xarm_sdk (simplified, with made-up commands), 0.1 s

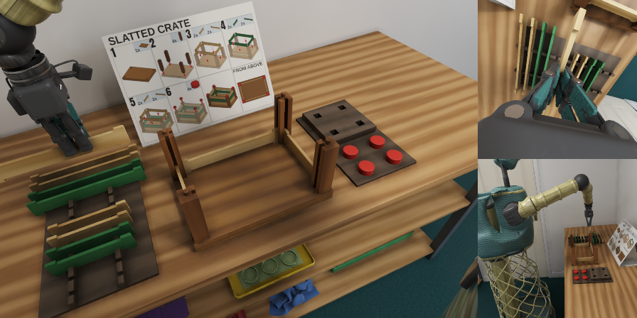R 774 179 993, 1 0 -100, -97 26 -1, 6. Base. Camera 213 162 1361, 60 -37 -71, -60 -79 -9
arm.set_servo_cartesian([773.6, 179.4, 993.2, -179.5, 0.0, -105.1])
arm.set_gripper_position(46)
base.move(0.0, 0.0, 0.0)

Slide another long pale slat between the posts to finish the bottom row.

arm.set_servo_cartesian([749.7, 155.3, 1018.4, -179.8, -0.2, -105.1])
arm.set_gripper_position(2)
base.move(0.1, 0.0, 0.0)
